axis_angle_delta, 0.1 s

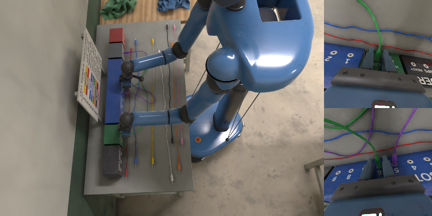R 562 -60 902, 21 0 -98, 0 100 0, 27. L 563 248 900, 21 0 -98, 1 100 0, 27. Base. Camera 276 700 2343, 4 -38 -92, -100 4 -6

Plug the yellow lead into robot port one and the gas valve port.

right position: -0.1 0.0 0.1; rotation: 0.25 0.95 0.19 0.1
left position: -0.1 0.0 0.2; rotation: -0.27 0.91 -0.32 0.1
